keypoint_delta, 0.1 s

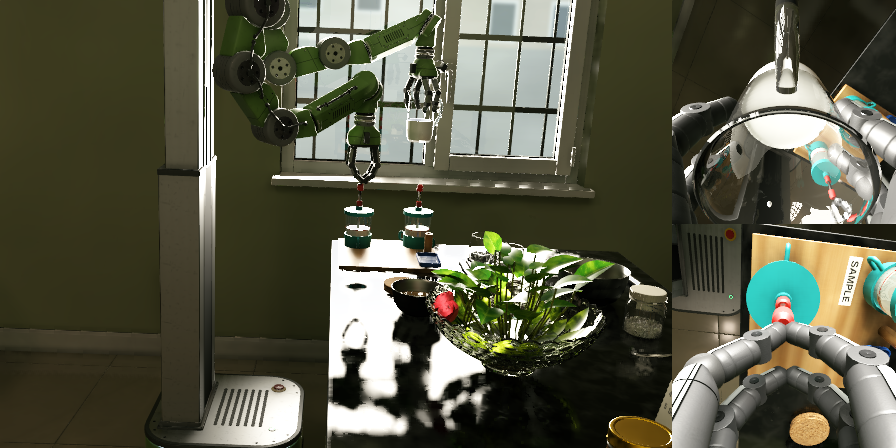R 90 376 2045, 0 100 0, 99 0 14, 0, tips 18 -4 147, 18 7 147, -18 7 147, -18 -4 147. L 277 194 2329, 0 100 0, 50 0 -87, 65, tips 20 42 146, 18 -39 146, -18 -40 146, -18 43 146. Base. Camera 1354, 1 24 97, 100 -4 0

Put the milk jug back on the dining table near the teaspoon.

R499500500499499500499499500t500507497i500489495m500490495r500510495 L498497500494500512508500487t499468492i501547484m501547483r501451483 B500500500
